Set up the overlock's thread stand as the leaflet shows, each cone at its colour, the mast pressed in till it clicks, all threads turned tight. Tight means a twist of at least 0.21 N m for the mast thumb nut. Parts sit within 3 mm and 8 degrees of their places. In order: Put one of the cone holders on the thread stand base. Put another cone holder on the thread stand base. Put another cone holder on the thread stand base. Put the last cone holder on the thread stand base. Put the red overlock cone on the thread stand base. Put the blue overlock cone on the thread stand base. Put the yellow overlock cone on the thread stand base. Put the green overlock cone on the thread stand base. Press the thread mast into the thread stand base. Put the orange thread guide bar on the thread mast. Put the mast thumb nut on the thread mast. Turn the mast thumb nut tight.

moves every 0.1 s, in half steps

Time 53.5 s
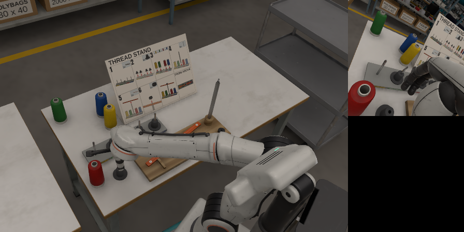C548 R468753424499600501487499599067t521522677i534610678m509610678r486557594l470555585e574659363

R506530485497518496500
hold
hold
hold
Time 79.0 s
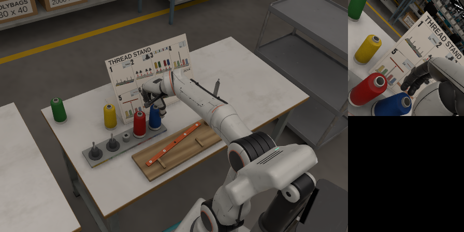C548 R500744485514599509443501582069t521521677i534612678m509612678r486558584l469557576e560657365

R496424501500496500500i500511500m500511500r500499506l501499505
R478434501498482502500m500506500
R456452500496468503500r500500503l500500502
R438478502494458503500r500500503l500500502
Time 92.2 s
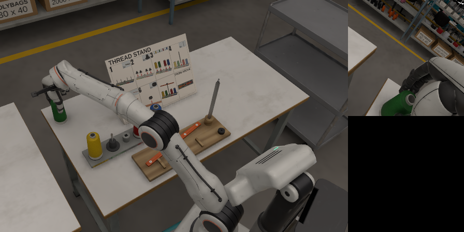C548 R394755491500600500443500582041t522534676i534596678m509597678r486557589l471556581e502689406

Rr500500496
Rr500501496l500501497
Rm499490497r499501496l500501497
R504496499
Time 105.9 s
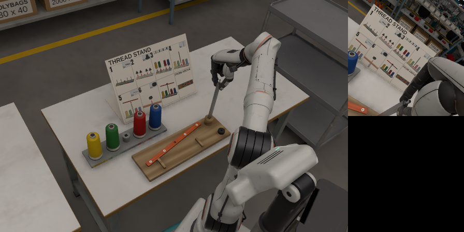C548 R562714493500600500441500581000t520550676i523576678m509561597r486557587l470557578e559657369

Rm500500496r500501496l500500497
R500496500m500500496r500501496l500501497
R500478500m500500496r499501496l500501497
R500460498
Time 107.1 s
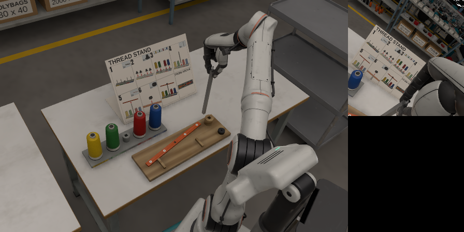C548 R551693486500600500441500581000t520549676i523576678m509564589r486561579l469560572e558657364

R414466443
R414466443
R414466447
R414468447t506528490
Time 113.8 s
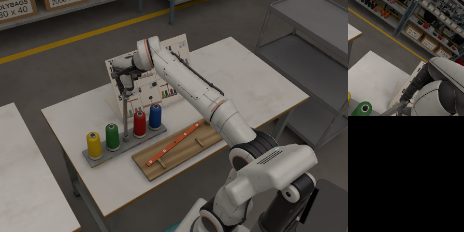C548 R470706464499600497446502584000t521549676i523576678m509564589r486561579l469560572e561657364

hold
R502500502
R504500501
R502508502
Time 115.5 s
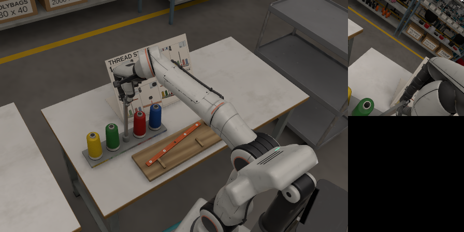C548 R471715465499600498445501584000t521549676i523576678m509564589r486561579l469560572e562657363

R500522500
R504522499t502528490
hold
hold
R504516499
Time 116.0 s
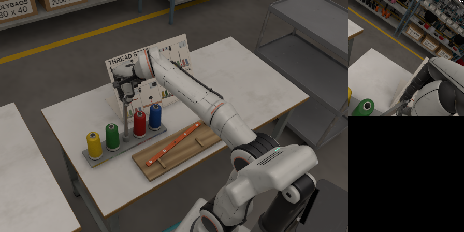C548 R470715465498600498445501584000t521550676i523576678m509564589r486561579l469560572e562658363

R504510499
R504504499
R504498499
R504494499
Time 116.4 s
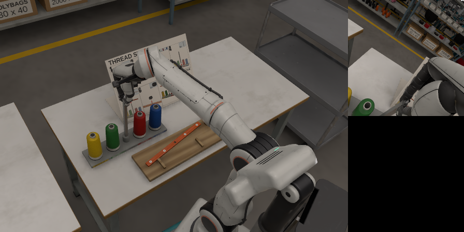C548 R470715465499600497445501584000t521550676i523576678m509564589r486561579l469560572e562658364

R504492499
R504490499
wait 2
R506492499t502514496i503485495
R506494499t500501500i500499500
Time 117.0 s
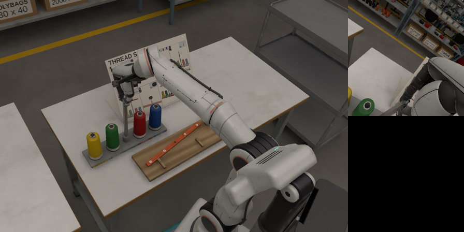C548 R470715465499600497445502584000t521549676i523576678m509564589r486561579l469560572e562658364

Rt500499500i500501500
Rt500498500
Rt500498500i500501499
R502494500t500497500i500501499
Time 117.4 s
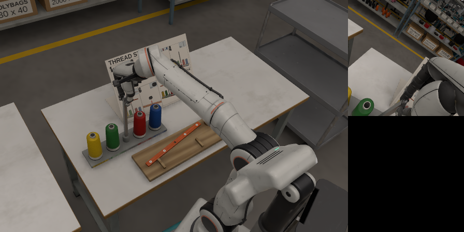C548 R471714465499600497445501584003t521547677i523579679m509564589r486561579l469560572e562658364

R502480500t500493500i498512499m500498506r500500504l501497503
R502464500t500492500i498516499m500499506r500498505l500498504
R500450500t500495500i498511500m500499510r500497510l501498508
R500444500t501500500i499503500m500500506l500499505
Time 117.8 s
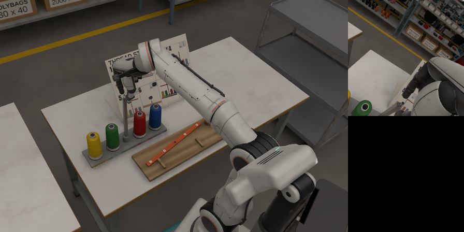C548 R471707465499600497445501584017t521539677i521594678m509562596r486558586l469557578e562657364

R500450500t500501500i500498500m500502505r500500505
R502462500t500501500m500500503r500500503l500500502
R500480500m499500503r500500503l501500502
Rm499500503l501500502
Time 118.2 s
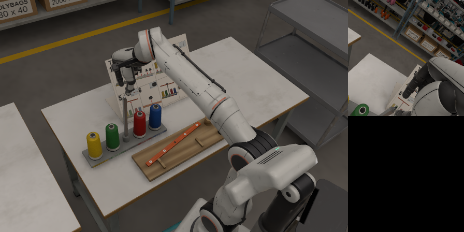C548 R471699465499600497445501584016t521540677i521593678m509562602r486558592l469556582e560657365

Rm500500503r500499502l501500502
hold
hold
R502498500t500494501i499508502l500500501
Rt499478503i498525503
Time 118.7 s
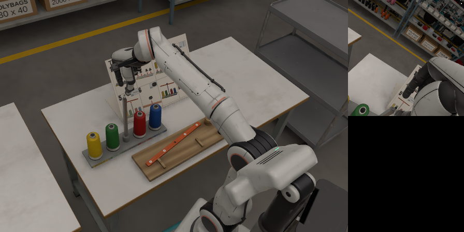C548 R470699465499600497445502584018t521539677i521595679m509562605r486557594l470556584e560657365

Rt500461502i499543500
Rt501458498i500543496l501499500
Rt501471496i501528495
Rt500482496i501511497
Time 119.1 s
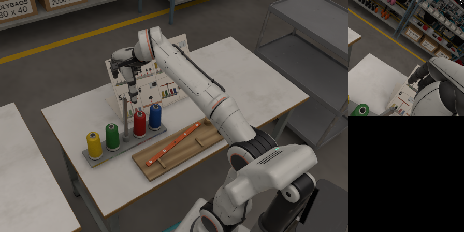C548 R471699465499600497445502584085t521496678i520642678m509562605r486557594l470556584e560657365

hold
Rt500496499i501501500
hold
hold
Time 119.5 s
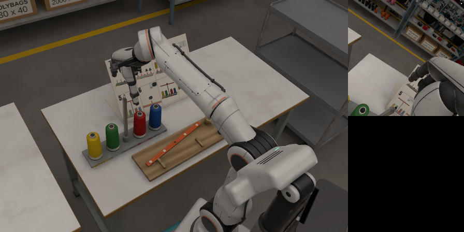C548 R471699465499600497445502584100t521484675i521649676m509562605r486557594l470555584e560657365

hold
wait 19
R502474500500498500500t500507502i500492502
R502446500t500513502i500486502
R500418500502498500500t500516501i500483501
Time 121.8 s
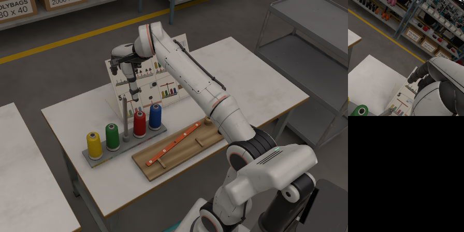C548 R471693465499600497445501583088t521491677i522640678m509562605r486557594l470555584e559657366

R500404500500496498500t500511500i500488500
R502392502500496498500t500509500i500489500
R509392505500496500500t500511500i500487500
R527396508500494500500t500512500i500488500
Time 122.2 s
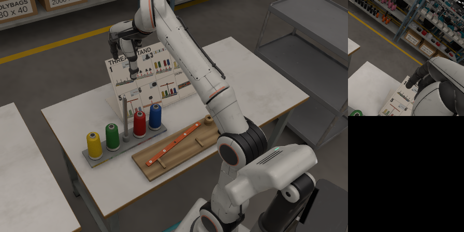C548 R471670465499600498443501582064t522507677i522622678m509562605r486557594l470555584e553658374

R547406516500494498500t500510500i500488494
R570430527500496498500t500509499i500488485
R591456534500496500500t500509494i501488480
R604482535500496500500t500510487i502490486
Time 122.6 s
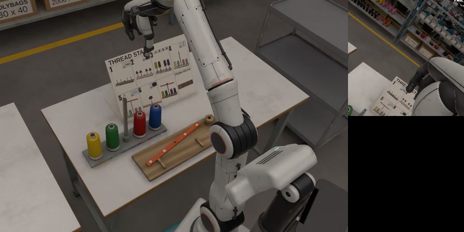C548 R485655470499600499439500580040t522521675i522603662m509562605r486557594l470555584e550659381

R605502532500496498500t501508484i502491494
R598530527500496498500t500503491i501497499
R590554522500496498500t501506491i500497500
R570578509500496498500t502510494
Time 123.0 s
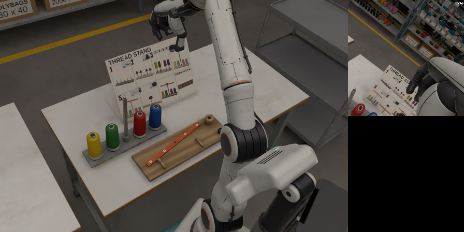C548 R507661476499600498436501577028t522530659i524596656m509562605r486557594l470555584e556658375

R546594498502496498500t500504501i501496499m500499499r500501498l500500499
R529602488t500498499i500499500m500500501r500501500l500500501
R518606483502498498500t500500498i500501500l500500501
R514608484
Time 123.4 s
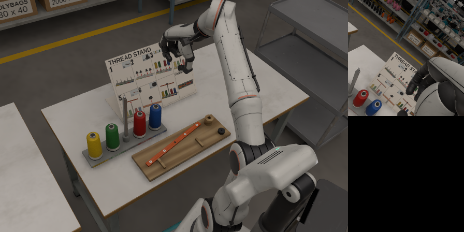C548 R515683474499600499434501575023t523534656i524594656m509562605r486557594l470555585e560658360

R514608484500496500500t501505499
R514606482500496500500t501506498i501495498m500500498r500500498l500500499
R514606482502498500500t501510497i501490497m500499495r500500496l501500496
R514606484502498500500t500500501i499501501m500499500r500499500l501500500
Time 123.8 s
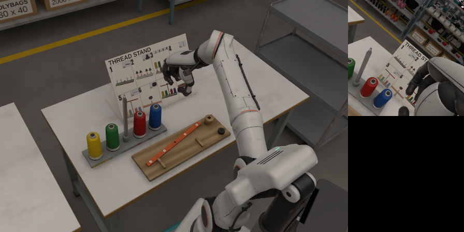C548 R518707471500600499432500573012t524542653i525589654m509562603r486557592l470555583e561659350

R514608484502496500500t500497502i499505502r500500502
R514608484l500500502
R514606484500498498500
R514606484500496498500
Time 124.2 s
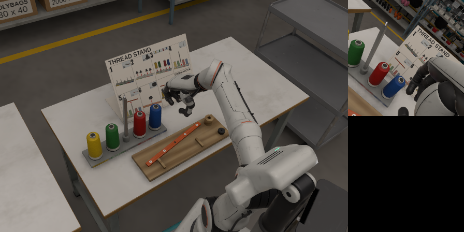C548 R520728468500600500430500572017t524539655i524594656m509561605r486557594l470555585e561660346

R514608484
R514602484502498500500
R514594484502498500500
R511574488502498500500
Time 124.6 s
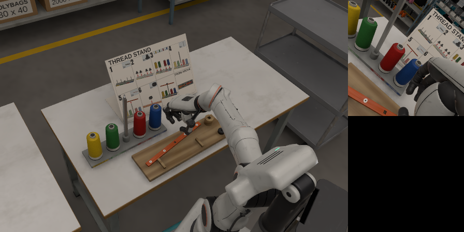C548 R523754464500600500428500570017t524539655i524594656m509561605r486557594l470555585e560660346

R507552491
R503526496
R502508498
hold
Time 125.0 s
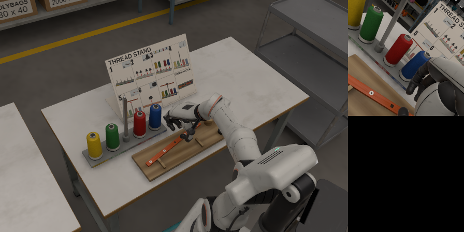C548 R524761463500600500428500569017t524539655i524594656m509561605r486557594l470555585e560660348

R500498500
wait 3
R498500500
hold
hold
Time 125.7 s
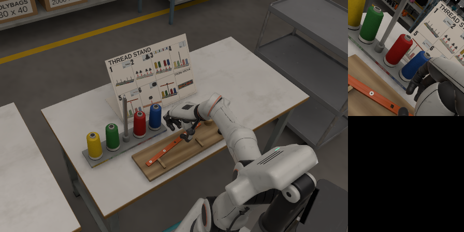C548 R524761463500600500428500569017t524539655i524594656m509561605r486557594l470555585e560660348

hold
R497522496500498500500
R497546494
R497558494
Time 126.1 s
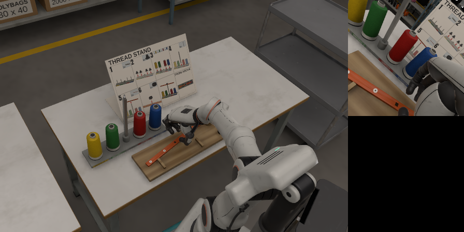C548 R523768462500600500427500568017t524539655i524594656m509561605r486557594l470555585e560659350

R500554498500500500500
R500540498
R500526500
R502512498
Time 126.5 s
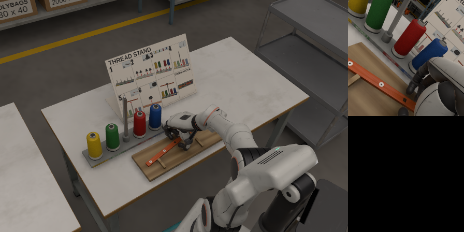C548 R523776462500600500427500568017t524539655i524594656m509561605r486557594l470555585e560658355

hold
R500500500
hold
Rt500506499i500498500
R500502500t500508499i500495500
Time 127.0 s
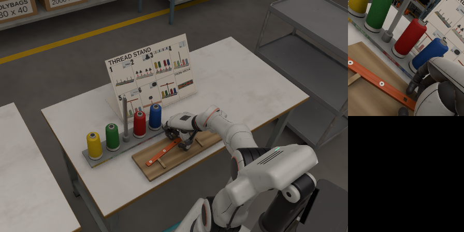C548 R523776462500600500427500568016t524540655i524594656m509561605r486557594l470555585e559658355

Rt500506500
Rt500502500i501495500
Ri501495500
hold
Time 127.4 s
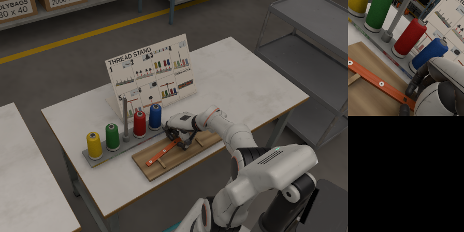C548 R523776462500600500427500568007t524546654i525588656m509561605r486557594l470555585e559658356

Rt500502500i500496500
Rt500503500i499500500
Rt500503500
Rt500503500
R500502500t500501499i500497499r500500499
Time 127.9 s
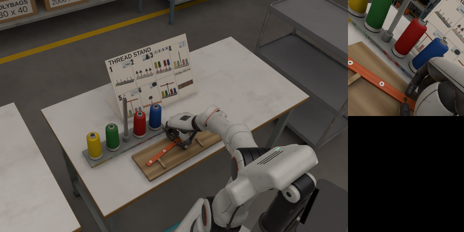C548 R523776462500600500427500568004t524549655i525587656m509561605r486557594l470555585e559658356

Rt501507497i502491497m500501497r500500496l500501497
Rt502513494i503486494m500499495l501500496
Rt502514493i503485493m500500495r500500496l501501496
Rt501515493i502485493m500500495r500500496l501501496
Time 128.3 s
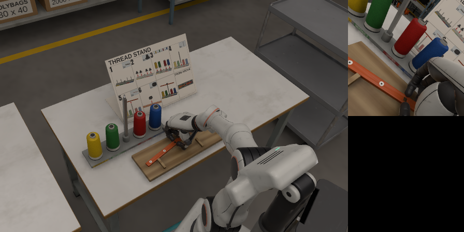C548 R523776463500600500427500568002t525550654i526585656m509561600r486557590l470556581e559658356

Rm500500495r500500496
Rt502515493m500500496r500501496l500501497
Rm500500496r499501496l500501497
Rm500500496r499501496l500501497
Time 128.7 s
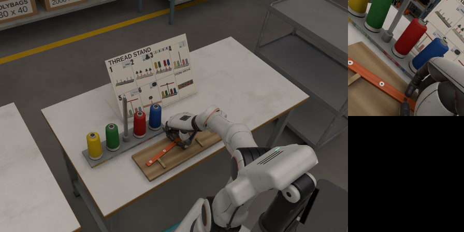C548 R523776462500600500427500568002t524550654i525585656m509561594r486558584l470558576e559658356

Rm500501496r500501496l500501497
hold
R500500500m500502498r500502498l500501498
R500488500
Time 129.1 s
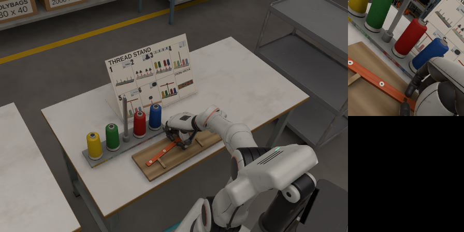C548 R523776462500600500427500568003t524550654i525585656m509563590r486559581l469559573e559658356

R500474500
R500466500t502516492r499502499
R500466500
R498468502
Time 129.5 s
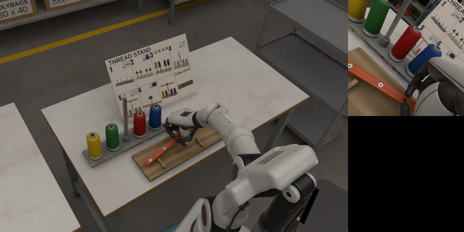C548 R523769462500600500427500568003t525550655i525585656m509564590r486561580l469559572e560659352

R497466504
R497460504
R495452507
R490432515500502500500
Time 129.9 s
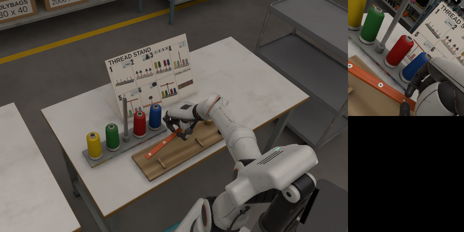C548 R522761463500600500427500568003t525550655i525585656m509564590r485561580l469559572e560660348

R485414520498504500500
R483402524498506500500
R481396527500506500500
R481392527500504502500
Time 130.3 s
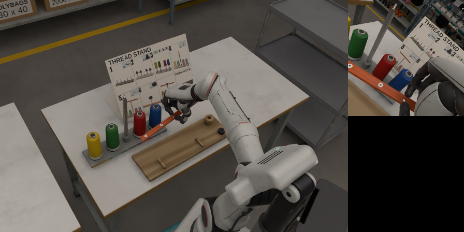C548 R519738469500600500431500572003t525550655i525585656m509564590r485561580l469559572e562660347

R481392527500504502500
R481394527500506500500
R481394525500506500500
R475398526500504500500
